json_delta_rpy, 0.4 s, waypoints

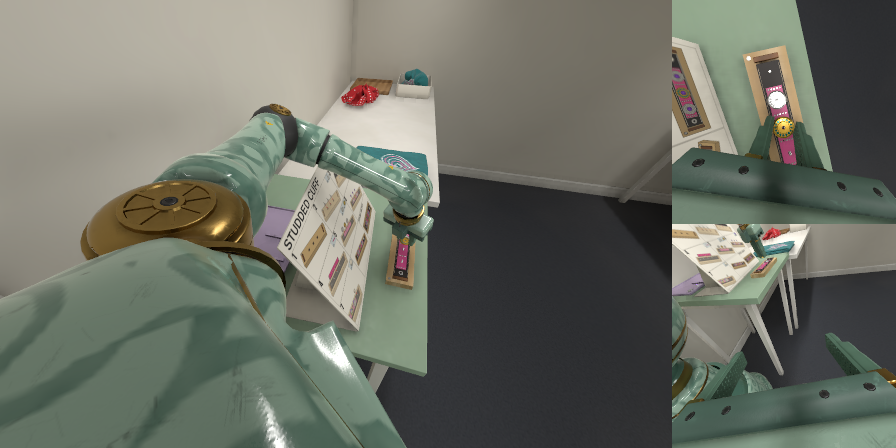R 276 -215 70, 42 81 -42, 89 -45 3, 110. L 504 366 68, 30 10 -95, 32 -95 0, 28. Base. Head 60 45. Camera 110 71 570, 35 62 -70, 87 -50 0

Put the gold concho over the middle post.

{"right": {"position": {"x": -0.2, "y": 0.1, "z": 0.1}}, "left": {"position": {"x": -1.6, "y": -1.0, "z": -13.3}, "rotation": {"roll": 0.1, "pitch": -0.6, "yaw": -2.9}, "grip": 0.22}}
